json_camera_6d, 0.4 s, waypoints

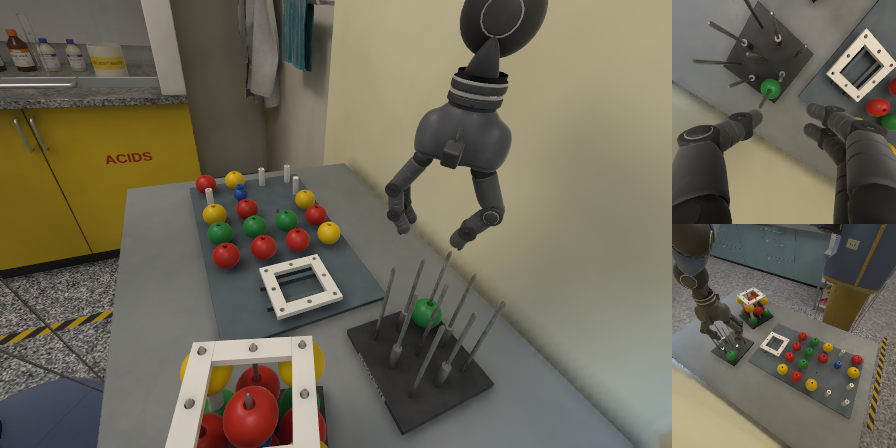R 145 3 467, -8 80 59, -86 -35 37, 56, tips 0 -40 177, 15 38 178, -15 39 178. Base. Camera 471, 9 -81 -59
{"arm": {"position": [0.145, 0.003, 0.467], "rotation": [-0.507, 0.479, -0.716, -0.858, -0.354, 0.371], "gripper": 0.056, "thumb": [0.000, -0.040, 0.177], "index": [0.015, 0.038, 0.178], "middle": [-0.015, 0.039, 0.178]}, "base": [0.000, 0.000, 0.000]}

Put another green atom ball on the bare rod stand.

{"arm": {"position": [0.033, -0.040, 0.561], "rotation": [-0.514, 0.469, -0.718, -0.853, -0.364, 0.373], "gripper": 0.056, "thumb": [0.000, -0.040, 0.177], "index": [0.015, 0.039, 0.178], "middle": [-0.015, 0.039, 0.178]}, "base": [0.000, 0.000, -0.001]}
